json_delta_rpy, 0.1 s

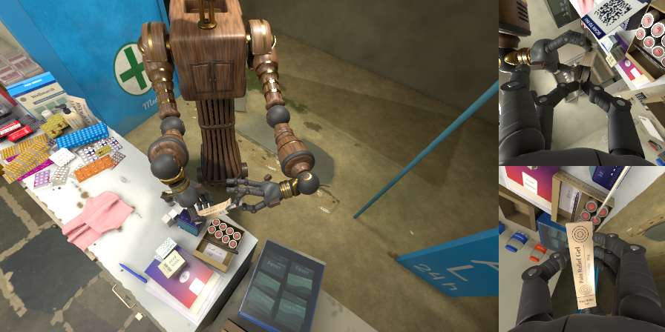R 763 -78 224, 31 34 -89, -95 17 -26, 31, tips 0 -25 145, 23 24 146, 0 23 147, -23 23 146. L 769 42 279, 7 -96 -28, 45 28 -85, 2, tips 0 9 144, 23 -82 144, 0 -10 145, -23 -82 144. Camera 1049 -3 978, -51 12 -85, 15 99 5

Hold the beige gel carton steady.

{"right": {"position": {"x": 0.0, "y": -0.1, "z": 0.0}, "grip": 0.13}, "left": {"position": {"x": 0.0, "y": -0.1, "z": 0.0}, "grip": 0.00}}
